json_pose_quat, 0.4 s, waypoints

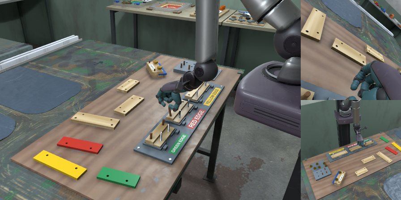R 417 76 54, 10 -1 -99, 99 -1 10, 4, tips 17 34 100, 18 64 108, 6 43 74, -10 40 66, -21 39 59. Base. Camera -96 808 602, 55 -67 -50, -77 -64 1
{"arm": {"position": [0.417, 0.076, 0.054], "rotation": [0.038, 0.710, 0.702, 0.033], "gripper": 0.004, "thumb": [0.017, 0.034, 0.100], "index": [0.018, 0.064, 0.108], "middle": [0.006, 0.043, 0.074], "ring": [-0.010, 0.040, 0.066], "little": [-0.021, 0.039, 0.059]}, "base": [0.000, 0.000, 0.000]}

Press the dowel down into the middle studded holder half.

{"arm": {"position": [0.415, 0.074, 0.030], "rotation": [0.040, 0.710, 0.702, 0.031], "gripper": 0.023, "thumb": [0.018, 0.015, 0.110], "index": [0.017, 0.063, 0.108], "ring": [-0.010, 0.040, 0.065], "little": [-0.021, 0.039, 0.060]}}
